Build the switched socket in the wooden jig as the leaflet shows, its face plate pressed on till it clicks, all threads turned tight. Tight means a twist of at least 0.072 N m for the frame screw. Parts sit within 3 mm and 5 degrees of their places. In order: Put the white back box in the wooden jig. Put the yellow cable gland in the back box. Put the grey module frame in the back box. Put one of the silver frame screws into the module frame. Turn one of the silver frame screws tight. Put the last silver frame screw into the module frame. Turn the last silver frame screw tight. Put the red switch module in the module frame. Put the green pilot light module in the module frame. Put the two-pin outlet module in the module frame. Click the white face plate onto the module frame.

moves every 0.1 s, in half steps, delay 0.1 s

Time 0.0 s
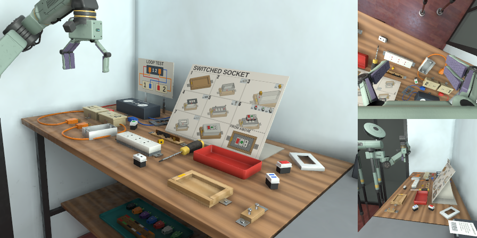C516 R430531487500600500406500534120e361507532

hold
B500499500
B499495500
B498489500
B497483500
B496478500
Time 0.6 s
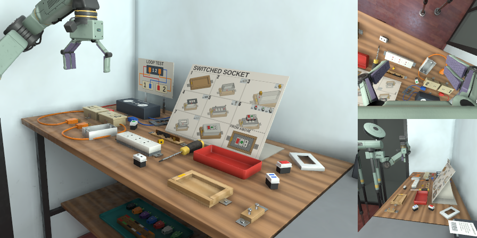C516 R432531486500600500406500534120e363507531

B495473500
B495469500
B494466500
B493463499
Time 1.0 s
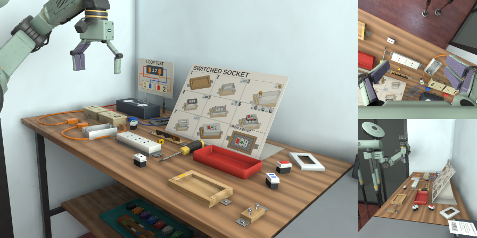C516 R443531479500600500406500534120e376507524

B493461499
B493458500
B493456500
B492456500
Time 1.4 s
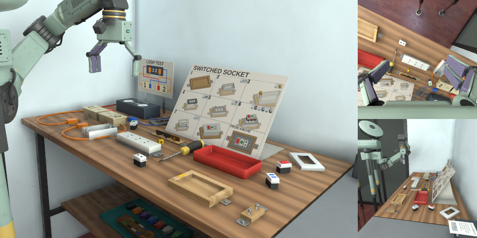C516 R456531472500600500406500534120e387507517

B492457500
B492458500
B493459500
B494462500
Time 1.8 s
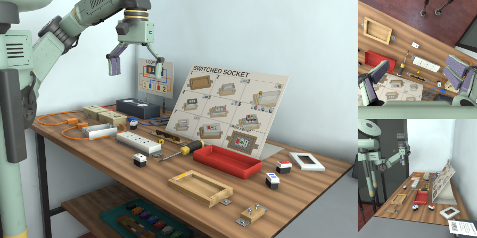C516 R473531462500600500406500534120e404507508

B494466500
B494469499
B495473499
B496477500
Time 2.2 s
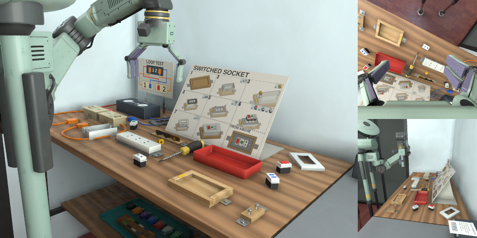C516 R486531455500600500406500534120e417507500

B497483500
B498489500
B499494500
hold
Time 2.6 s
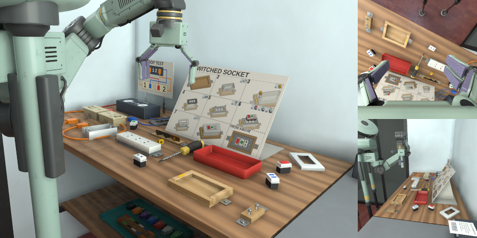C516 R493531450500600500406500535120e424507496

hold
hold
hold
hold
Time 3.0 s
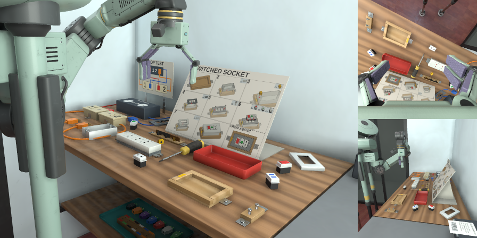C516 R493531450500600500406500534120e424507496

R482500523500490500470
R460500546500478500500
R441500568500462500500
R432500580500448500500e384498485
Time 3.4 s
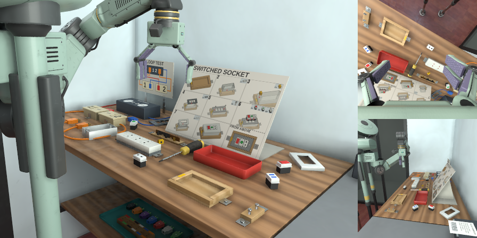C516 R489531455501600500404500527115e419508497

R423500591500438500500e369482465
R418498594500430502500e378488459
R420498596500426502500
R419500598501422502500
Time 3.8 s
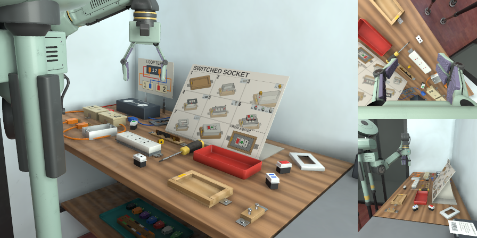C516 R473531473501600500401501483090e393507491

R417502598501418502500
R418504596502416500500
R417512598502414500500
R420522596501414502500
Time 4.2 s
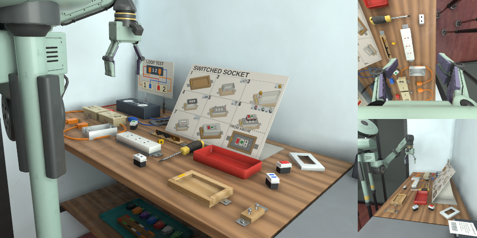C516 R456531494500600500428500431090e375508482

R423536591501416502500
R428552588502418500500e461504466
R434570579502420500500
R443586569502422500500
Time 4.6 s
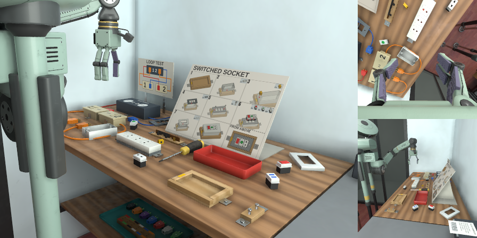C516 R439539514500600499482499402090e365509474

R456600555502426500500
R465612543502428500500
R479610526502440500500e482546506
R490602514502450500500e486548509
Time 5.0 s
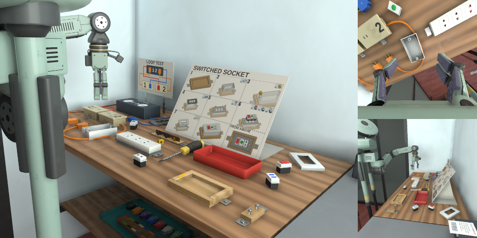C516 R429559526500600499537499407090e359514471

R498582508502464500500
R500556502502478500500
R500530500500490500500
hold
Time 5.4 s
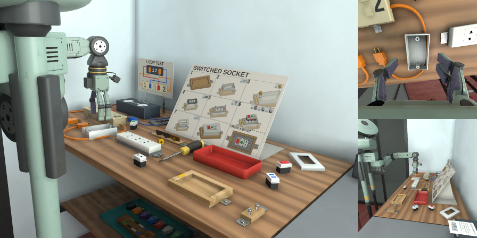C516 R427578528500600500562500422090e356522473

hold
hold
hold
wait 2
R502524500
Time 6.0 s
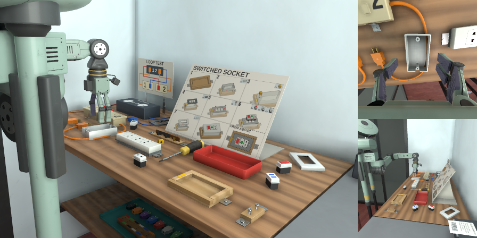C516 R427578528500600500562500422090e356522473

R504548501
R504552501
R504540501
R502524500502500500500
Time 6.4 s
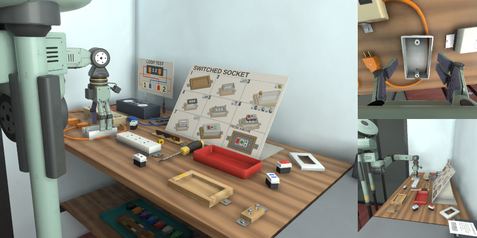C516 R428587528500600500562500422090e356527474

hold
hold
R500498500500500500471
hold
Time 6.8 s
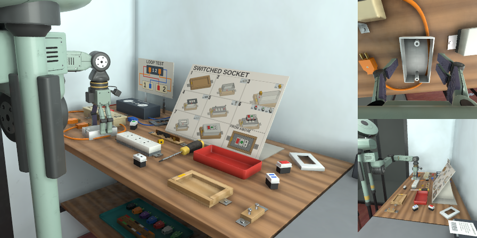C516 R428589528500600500562500422090e356527474

R500500500
hold
hold
hold
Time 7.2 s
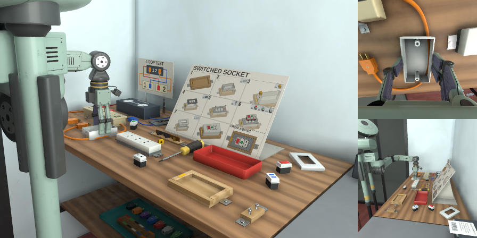C516 R428588528500600500562500422066e356527474

hold
R500500500500500500494
hold
hold
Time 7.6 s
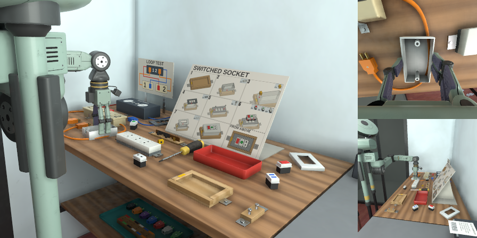C516 R428588528500600500562500422065e356527474

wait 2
R500474498500504500500
R506446493500508500500
R522426476500514500500
R539426458500522500500
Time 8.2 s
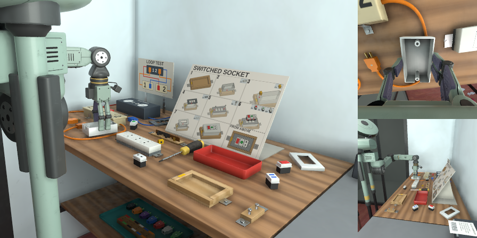C516 R429581527500600501559501419065e357523473

R558444436500528500500
R572466421498530500500
R578486414498532500500
R581496408498536500500
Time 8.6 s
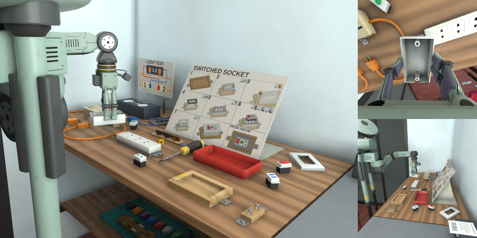C516 R440571515500600501544501410065e360518474

R581500408498538500500
R584502407498538500500
R581502410498538500500
R581500410498540500500
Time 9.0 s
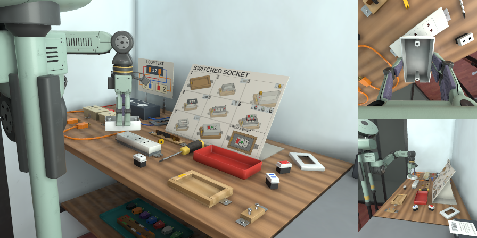C516 R460571493499600501515501401065e372515484

R581500410498540500500
R584500407499540498500e593498549
R581500410499538498500e606524556
R581500410498540500500e618520550
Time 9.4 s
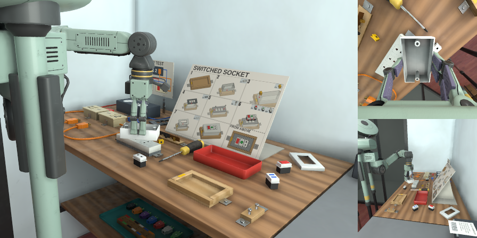C516 R477570474500600501486501401065e392514494

R583502409498540500500e626500534
R581500408500538500500e628484516
R581500408500536498500e633498511
R583500411499534498500e640522508
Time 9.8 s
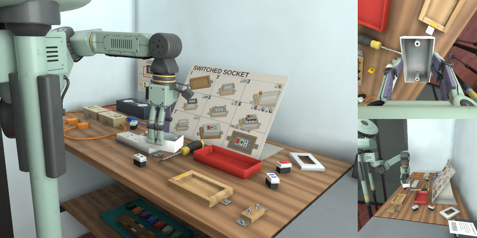C516 R492571457499600500461500408065e413513499

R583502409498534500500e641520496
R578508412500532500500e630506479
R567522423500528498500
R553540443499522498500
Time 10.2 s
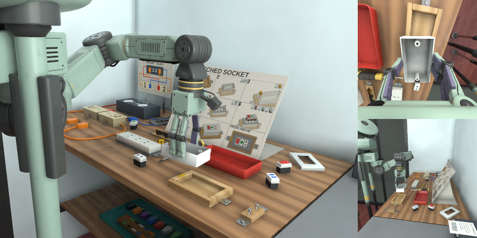C516 R509571438499600500440500420065e442516497

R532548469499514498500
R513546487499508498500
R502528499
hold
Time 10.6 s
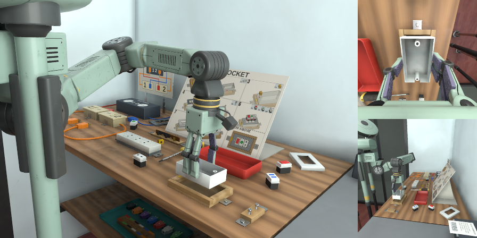C516 R517580429499600500430500428065e455519494

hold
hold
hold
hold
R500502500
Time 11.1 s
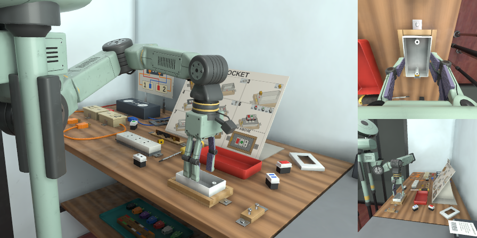C516 R517582429500600500430500428060e454520495

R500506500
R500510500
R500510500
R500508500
